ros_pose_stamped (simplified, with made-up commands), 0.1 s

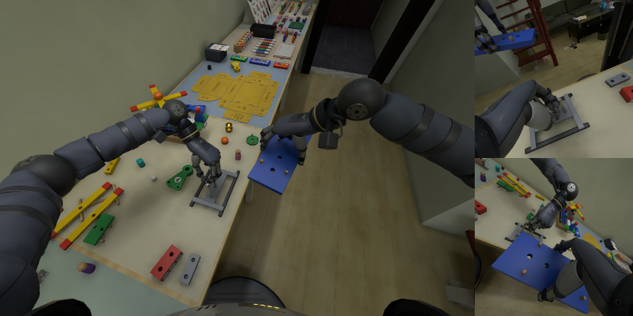R 460 -121 223, -1 0 -100, 52 85 0, 91, tips 15 -7 124, 23 99 125, 7 100 125, -10 43 56, -22 42 51. L 456 102 98, -31 11 -94, 32 95 1, 1, tips 16 -42 121, 22 -57 123, 6 -58 123, -10 -42 56, -22 -42 51. Base. Head 0 52. Camera 126 -1 622, 62 0 -78, 0 -100 0
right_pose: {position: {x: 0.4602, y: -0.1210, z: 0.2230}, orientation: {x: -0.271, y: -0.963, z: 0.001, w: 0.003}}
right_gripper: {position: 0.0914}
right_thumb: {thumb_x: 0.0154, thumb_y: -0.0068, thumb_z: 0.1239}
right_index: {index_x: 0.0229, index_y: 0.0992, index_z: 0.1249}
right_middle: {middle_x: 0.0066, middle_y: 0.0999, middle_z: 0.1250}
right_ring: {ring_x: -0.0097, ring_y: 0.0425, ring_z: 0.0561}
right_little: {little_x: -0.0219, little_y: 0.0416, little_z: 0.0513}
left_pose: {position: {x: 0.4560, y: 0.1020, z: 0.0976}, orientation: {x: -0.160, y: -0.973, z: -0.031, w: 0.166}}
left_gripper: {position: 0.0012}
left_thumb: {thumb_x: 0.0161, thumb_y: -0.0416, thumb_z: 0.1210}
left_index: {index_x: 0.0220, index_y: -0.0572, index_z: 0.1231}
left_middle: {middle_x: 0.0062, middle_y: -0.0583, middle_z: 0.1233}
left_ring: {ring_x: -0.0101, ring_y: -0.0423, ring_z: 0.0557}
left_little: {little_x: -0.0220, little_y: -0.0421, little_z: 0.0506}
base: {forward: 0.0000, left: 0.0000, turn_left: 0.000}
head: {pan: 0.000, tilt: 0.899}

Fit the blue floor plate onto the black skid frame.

right_pose: {position: {x: 0.4601, y: -0.1202, z: 0.2232}, orientation: {x: -0.271, y: -0.963, z: 0.001, w: 0.003}}
right_gripper: {position: 0.0764}
right_thumb: {thumb_x: 0.0154, thumb_y: 0.0065, thumb_z: 0.1259}
right_index: {index_x: 0.0220, index_y: 0.0880, index_z: 0.1268}
right_middle: {middle_x: 0.0066, middle_y: 0.0968, middle_z: 0.1250}
right_ring: {ring_x: -0.0098, ring_y: 0.0427, ring_z: 0.0558}
right_little: {little_x: -0.0214, little_y: 0.0409, little_z: 0.0515}
left_pose: {position: {x: 0.4266, y: 0.1452, z: 0.0930}, orientation: {x: -0.167, y: -0.971, z: -0.032, w: 0.171}}
left_gripper: {position: 0.0240}
left_thumb: {thumb_x: 0.0152, thumb_y: -0.0263, thumb_z: 0.1243}
left_index: {index_x: 0.0240, index_y: -0.0680, index_z: 0.1255}
left_middle: {middle_x: 0.0060, middle_y: -0.0674, middle_z: 0.1254}
left_ring: {ring_x: -0.0102, ring_y: -0.0407, ring_z: 0.0632}
left_little: {little_x: -0.0210, little_y: -0.0400, little_z: 0.0567}
head: {pan: -0.002, tilt: 0.896}
